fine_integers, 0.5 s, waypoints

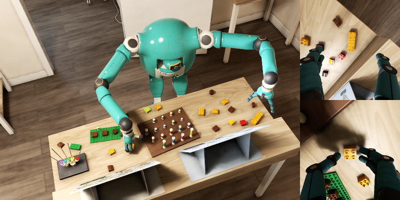R 602 -292 788, -1 0 -100, 98 -19 -1, 45, tips 0 -32 145, 12 30 146, -12 30 147. L 483 498 908, 0 0 -100, 70 71 1, 126, tips 0 75 145, 12 -74 147, -12 -74 147. Base. Camera 1487 -147 2362, -61 0 -79, 8 100 -6
60247,-29248,78761,-24173,-19972,76,4454,0,-3161,14526,1152,3035,14645,-1151,2971,14659,48313,49819,90810,11883,29079,87,12610,0,7514,14545,1151,-7406,14654,-1152,-7406,14654,0,0,0

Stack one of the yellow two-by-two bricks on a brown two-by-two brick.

60244,-29218,77889,-24191,-19984,44,2526,0,-2415,14512,1152,2444,14631,-1151,2387,14635,48300,49818,90838,11884,29074,87,12610,0,7514,14545,1152,-7406,14654,-1152,-7407,14654,-5,-5,-2
